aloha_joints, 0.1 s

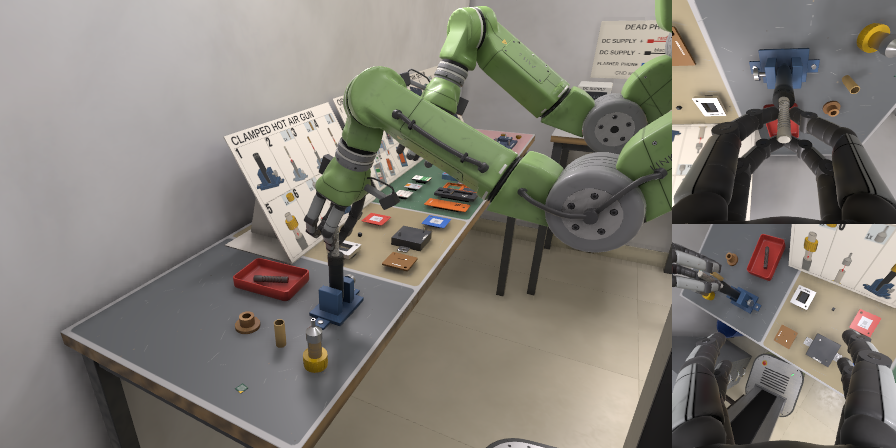R joints 5 -36 62 102 149 138 -155, 431 -137 231, 32 33 -89, 35 -92 -21, 126, tips 18 -74 147, 18 74 147, -18 74 147, -18 -74 147. L joints -13 -16 49 81 142 115 52, 529 96 146, 35 -8 -93, 22 97 0, 9, tips 19 12 147, 18 -13 147, -18 -6 146, -18 6 146. Torso joints 782. Base. Camera 262 742 492, 33 -85 -42, -94 -35 -3
[-0.222, -0.279, 0.863, 1.417, 2.482, 2.000, 0.905, 0.07, 0.019, 0.012, 0.147, 0.018, -0.013, 0.147, -0.018, -0.006, 0.146, -0.018, 0.006, 0.146, 0.079, -0.635, 1.081, 1.782, 2.602, 2.408, -2.701, 1.00, 0.018, -0.074, 0.147, 0.018, 0.074, 0.147, -0.018, 0.074, 0.147, -0.018, -0.074, 0.147, 0.782, 0.000, 0.000, 0.000]

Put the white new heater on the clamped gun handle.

[-0.222, -0.280, 0.864, 1.418, 2.482, 2.000, 0.905, 0.00, 0.019, 0.008, 0.145, 0.018, -0.008, 0.145, -0.018, -0.002, 0.144, -0.018, 0.002, 0.144, 0.079, -0.635, 1.081, 1.782, 2.602, 2.408, -2.701, 1.00, 0.018, -0.074, 0.147, 0.018, 0.074, 0.147, -0.018, 0.074, 0.147, -0.018, -0.074, 0.147, 0.782, 0.000, 0.000, 0.000]
